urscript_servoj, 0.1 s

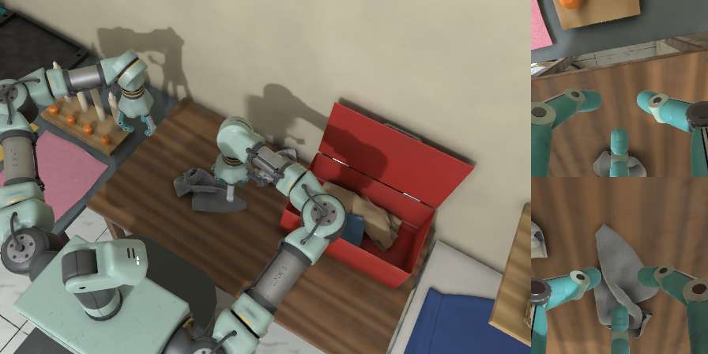R joints 105 14 -94 94 138 -107 -33, 479 -6 121, 1 1 -100, -83 56 0, 40, tips 0 -28 146, 24 14 147, -24 14 146. L joints 105 52 -100 93 -117 112 23, 517 329 106, 0 0 -100, 94 33 0, 40, tips 0 28 147, 24 -14 146, -24 -14 147. Torso joints 244. Base. Camera -84 -304 1232, 49 18 -85, 49 -87 10
servoj([1.8254, 0.2457, -1.6385, 1.6348, 2.4031, -1.8711, -0.5742]) # right
rq_move(183) # right
set_thumb([0.000, -0.028, 0.146]) # right
set_index([0.024, 0.014, 0.147]) # right
set_middle([-0.024, 0.014, 0.146]) # right
servoj([1.8391, 0.9036, -1.7388, 1.6156, -2.0436, 1.9599, 0.3960]) # left
rq_move(183) # left
set_thumb([0.000, 0.028, 0.147]) # left
set_index([0.024, -0.014, 0.146]) # left
set_middle([-0.024, -0.014, 0.147]) # left
set_torso([0.244])
set_base([0.000, 0.000, 0.0000])

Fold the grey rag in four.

servoj([1.8215, 0.3099, -1.6276, 1.6643, 2.4111, -1.8980, -0.6356]) # right
set_thumb([0.000, -0.029, 0.146]) # right
set_index([0.025, -0.014, 0.147]) # left
set_middle([-0.025, -0.014, 0.147]) # left
set_base([0.000, 0.000, -0.0001])
